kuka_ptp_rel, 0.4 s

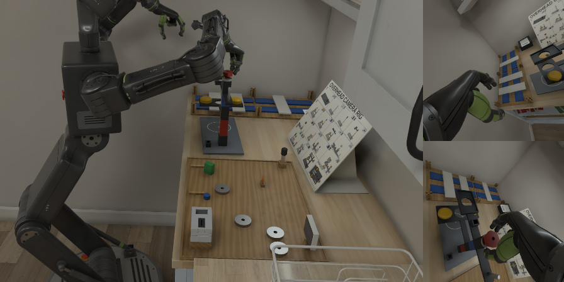R joints 114 22 -88 92 87 -74 43, 505 10 1192, 1 -4 -100, 86 51 -1, 50, tips 15 15 124, 24 79 126, 7 79 126, -10 40 63, -21 39 57. L joints 109 86 -60 123 87 -95 39, 372 377 1247, 17 2 -98, -98 -8 -17, 60, tips 15 -10 124, 24 -84 126, 6 -85 126, -10 -40 66, -21 -39 59. Torso joints 452. Base. Camera 5 -1378 1667, 28 84 -46, 96 -28 5

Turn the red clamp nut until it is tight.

R: PTP_REL {A1 -10.87, A2 -2.43, A3 13.45, A4 -15.95, A5 18.63, A6 -6.13, A7 -56.99}
R: SET_ring({ring_x 0.1, ring_y 0.3, ring_z 2.3})
R: SET_little({little_x -0.4, little_y -0.3, little_z 1.1})
L: GRIP(59.4)
